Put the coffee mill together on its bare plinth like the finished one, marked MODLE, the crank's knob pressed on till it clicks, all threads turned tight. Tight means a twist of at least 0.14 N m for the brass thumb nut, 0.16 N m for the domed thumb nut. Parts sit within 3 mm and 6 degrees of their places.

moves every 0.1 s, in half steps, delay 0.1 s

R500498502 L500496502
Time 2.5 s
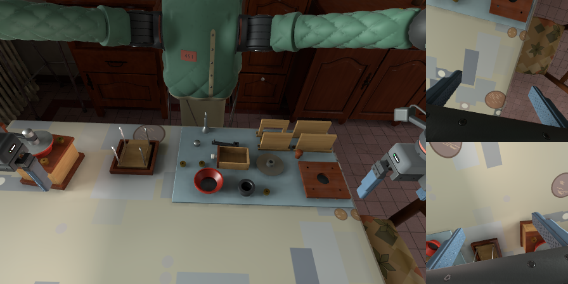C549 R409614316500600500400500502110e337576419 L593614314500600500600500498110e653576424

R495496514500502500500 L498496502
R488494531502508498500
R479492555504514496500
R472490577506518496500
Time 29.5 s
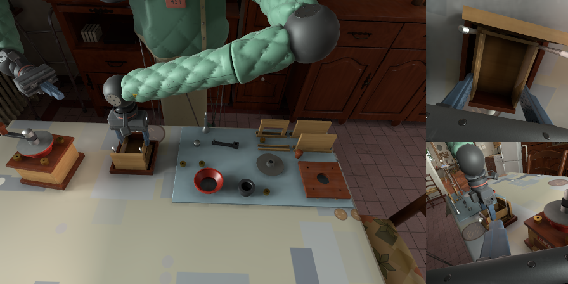C549 R384637411584522450448500414000e295563541 L440670393500600499400500502071e556566386

L500508496499500510500
L502508498499500510500
L502502500
L502500502500500502500
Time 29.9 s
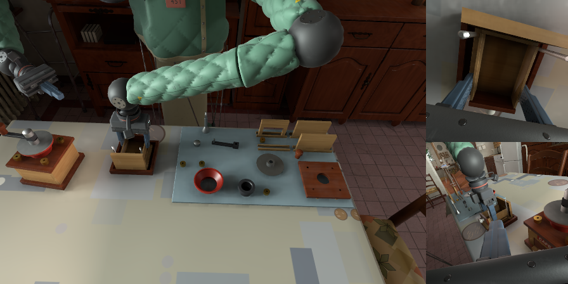C549 R384637411584522450448500414000e295563541 L440672392494600499400494502071e559569386

L504500502
L504500502500500496500
L502500502500500492500
L500502502500500492500
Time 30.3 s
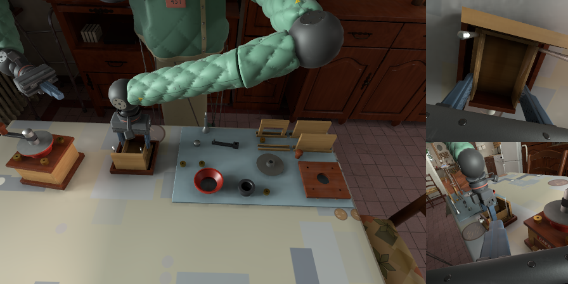C549 R384637411583522450448500414000e295563541 L440673392496600500400496502071e559569386

L498502502498500494500
L500500502
hold
L502498502500500500500
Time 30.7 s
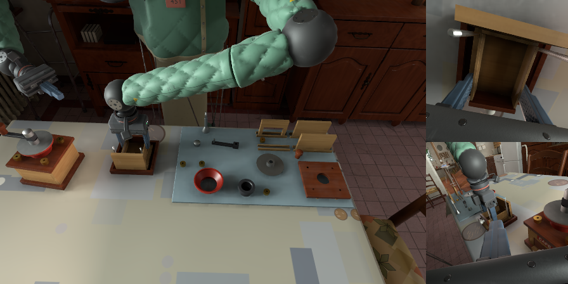C549 R384637411584522450448500414000e295563541 L440673392500600499400500502071e556568386

hold
hold
L500498502500500500512
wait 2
L502498502
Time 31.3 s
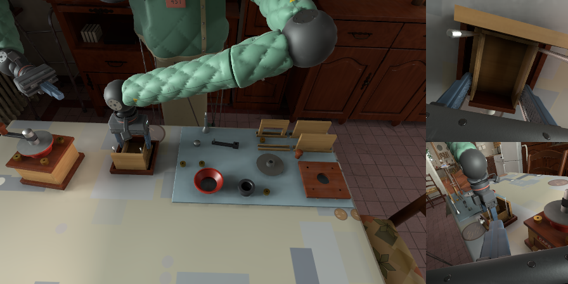C549 R384637411584522450448500414000e295563541 L440673392500600500400500502083e556569385

L502494502
L502476502
L502454502
L502432502e504460502
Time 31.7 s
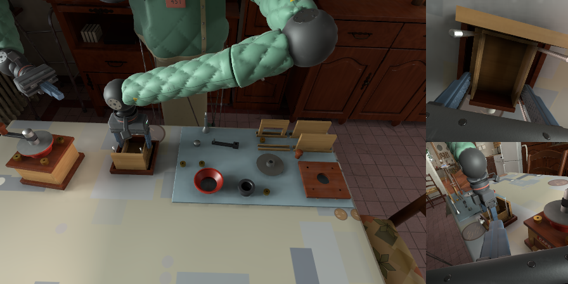C549 R384637411584522450448500414000e295563541 L440672392500600500400500502083e556568386

L504420502e504450504
L510422503500496500500e516456505
L520436505500492500500
L532446508500488500500
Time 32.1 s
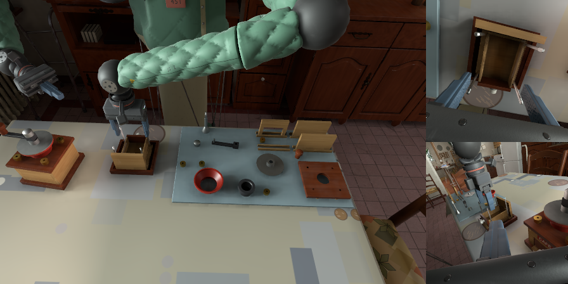C549 R384637412584522450448500414000e295563541 L441656392500600500400500501083e559558387

L546456510500484500500
L557466513500480500500
L571478516500476500500e559480519
L585490519500470500500
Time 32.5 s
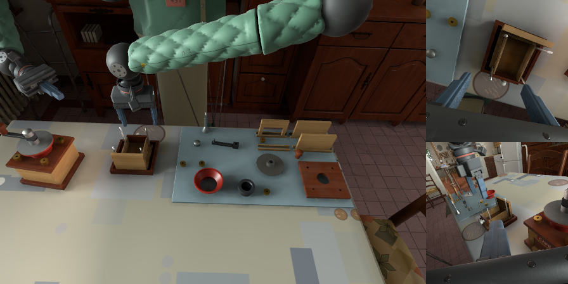C549 R384637411584522450448500414000e295563541 L450647394500600499401500489083e570551390

L595496519500464500500
L603502520500462500500e588496535
L609508522500460500500e594496541
L611508524502460500500e596498547
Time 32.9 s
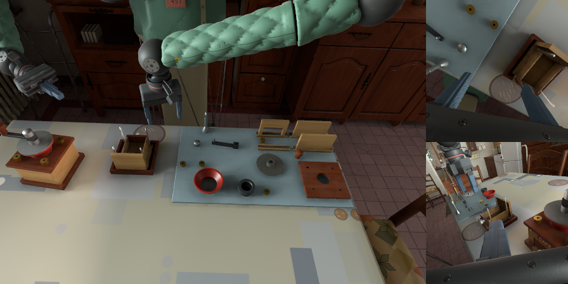C549 R384637411584522450448500414000e295563541 L470646398500600499407499464083e589549397

L611506524502460498500e597504551
L613508522500458498500e601506560
L611510522500458500500e597506565
L611508524500460500500
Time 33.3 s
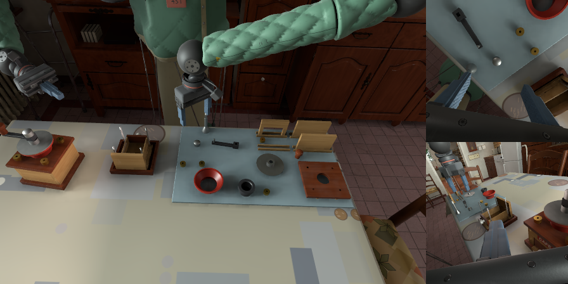C549 R384637411584522450448500414000e295563541 L494648402500600499422499437083e612549409

L609506522500460500500
L611508522500458498500
L611508522500460498500e585508591
L611508524502460500500e585506601
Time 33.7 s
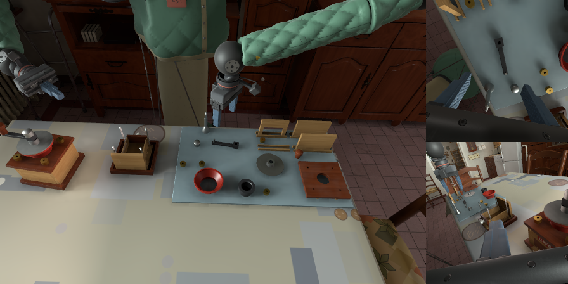C549 R384636411584522450448500414000e295563541 L518650407500600499445499416083e634551427

L607508522500460500500e580512604
L611508522500460500500e576514612
L607508522500462498500
L593506519500466498500
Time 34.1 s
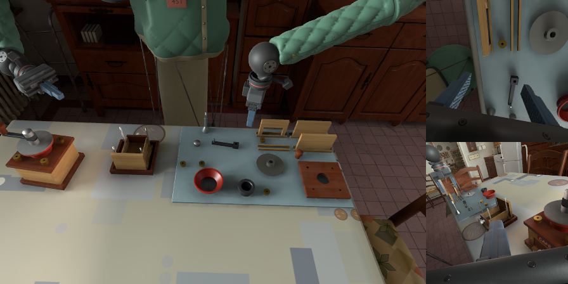C549 R384636412584522450448500414000e295563541 L542653411499600500473500404083e653553452

L577506516500472500500
L555504511500478500500
L536502506500486500500
L518500503
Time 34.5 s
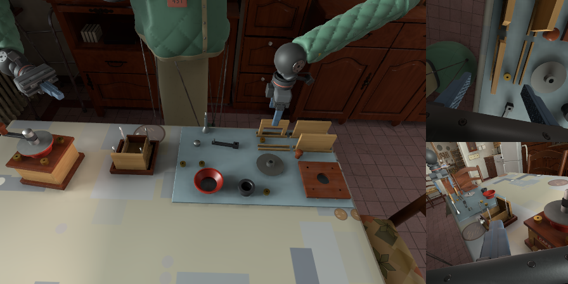C549 R384636412583522450448500414000e295563541 L559654415499600500495500400083e663557472

L506498502
L502496502500500498500
hold
hold
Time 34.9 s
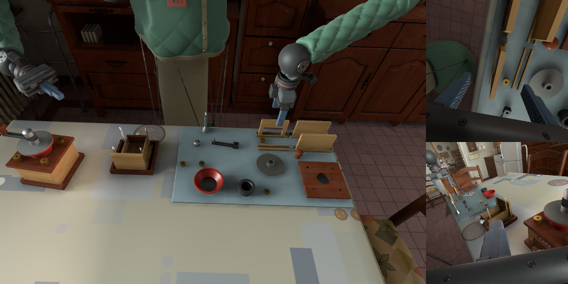C549 R384637411584522450448500414000e295563541 L562654415500600500498500400083e664557474

L500514502500500500460e495502488
L500532502500500500460e497506484
L500542502500500500460
L500544502
